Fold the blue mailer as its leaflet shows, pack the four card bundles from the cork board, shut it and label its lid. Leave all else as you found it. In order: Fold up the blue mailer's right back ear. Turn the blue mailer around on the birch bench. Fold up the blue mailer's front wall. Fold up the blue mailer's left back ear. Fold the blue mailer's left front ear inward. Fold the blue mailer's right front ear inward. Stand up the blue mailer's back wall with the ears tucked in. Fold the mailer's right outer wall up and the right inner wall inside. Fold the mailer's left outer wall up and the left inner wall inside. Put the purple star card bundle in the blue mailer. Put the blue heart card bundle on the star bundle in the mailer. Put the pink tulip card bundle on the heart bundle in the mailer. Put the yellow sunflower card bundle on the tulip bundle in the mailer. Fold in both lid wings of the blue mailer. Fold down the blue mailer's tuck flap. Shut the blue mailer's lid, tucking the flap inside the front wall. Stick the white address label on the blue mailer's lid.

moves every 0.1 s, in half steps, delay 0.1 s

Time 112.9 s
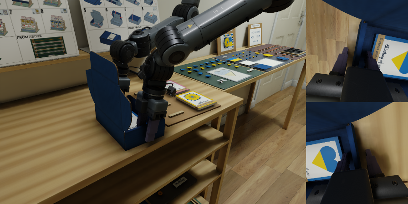C526 R462596439483598487440500580042e531520510 L494596397483598488440500580042e572491405

R500478502 L500476500e522516490
Le521526508
R500500500 Le520526512
Le522528512
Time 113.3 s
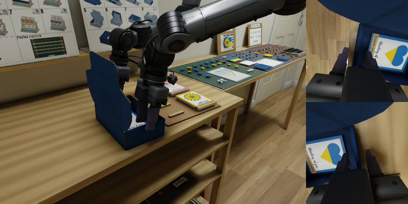C526 R462588439483598487440500580042e532521512 L494588397483598488440500580042e577494400

Le524530514
Le523530516
L500500500e523528518
Le523528520
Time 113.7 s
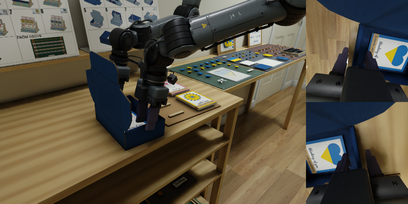C526 R462588439483598487440500580042e532521512 L494588397484598488440500580042e582500403

Le520526522
Le520524526
Le517524528
L500500500e516522525
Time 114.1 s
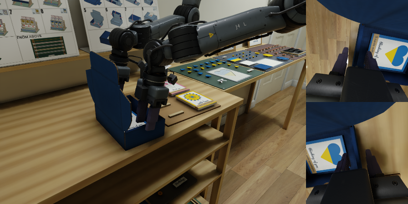C526 R462588439483598487440500580042e532521512 L494588397484598488440500580042e586506408

Re493500505 Le510512514
Re486498512
Re481498515
Re479498515
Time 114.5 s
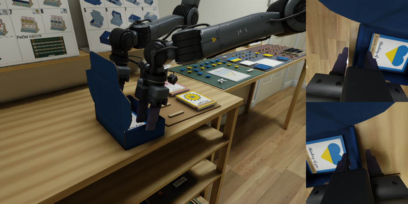C526 R462588439483598487440500580042e531521513 L494588396484598488440500580042e588508412

Re477496514 L502500500500500500540
R505480515 L508480514500500500540
R515456539 L518454534498500500540
R531464566 L534460561496500497540
